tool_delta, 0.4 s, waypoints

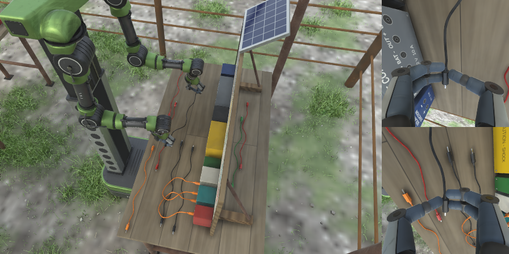R -125 1311 770, 29 96 -1, 87 -26 -41, 6, tips 0 -13 127, 12 9 130, -12 11 131. L 48 1310 1152, 31 95 -5, -87 30 40, 6, tips 0 13 127, 12 -9 130, -12 -11 130. Base. Camera 2248, 0 83 56, 100 0 0

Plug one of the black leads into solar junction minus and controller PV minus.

R501503496498501500494t500507496i500494497m500492496 L499497497502500500494t500493497i500507496m500507496 B500500500
